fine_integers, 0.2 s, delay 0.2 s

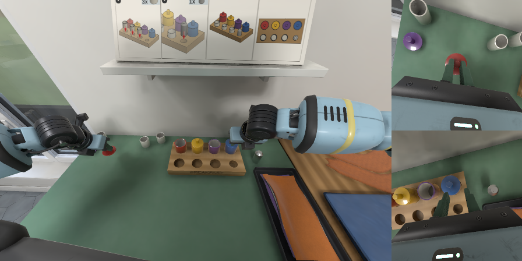R 573 -109 115, 47 5 -88, 11 -99 0, 36. L 496 434 81, 46 5 -88, 12 -99 0, 15. Base. Head 8 42. Camera 193 12 506, 74 10 -67, 14 -99 0
57293,-10913,11486,-30194,-1729,-7502,3590,49613,43383,8114,-30191,-1756,-7495,1488,0,0,0,1403,7329

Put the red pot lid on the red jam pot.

56098,-14830,10911,-30194,-1729,-7482,4191,51040,36657,10091,-30184,-1744,-7499,1134,-6,-12,-1,1410,7338
